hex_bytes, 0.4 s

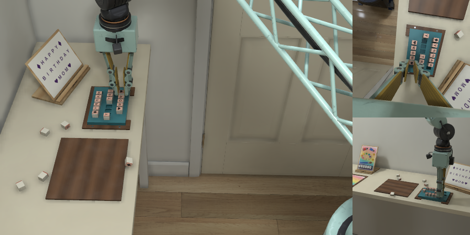R -163 983 1141, 0 100 0, -100 0 2, 17. Base. Camera 1035, 1 70 71, 100 -1 0

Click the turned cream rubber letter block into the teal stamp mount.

80F80D823800800800F2B800800800
